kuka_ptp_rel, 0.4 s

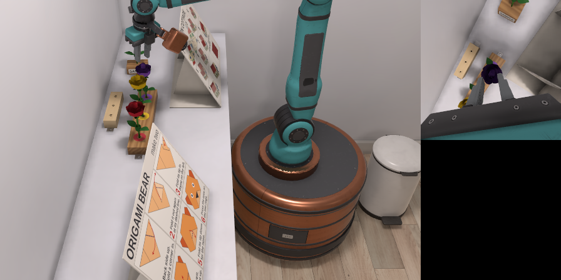R joints 25 -5 102 -7 76 -125, 570 -266 213, 5 -16 -99, -98 -20 -2, 29. Base. Camera 1110 989 1048, -40 -62 -67, -84 55 0

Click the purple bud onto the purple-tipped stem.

PTP_REL {A1 0.15, A2 -2.07, A3 -2.83, A4 2.84, A5 3.23, A6 -19.69}
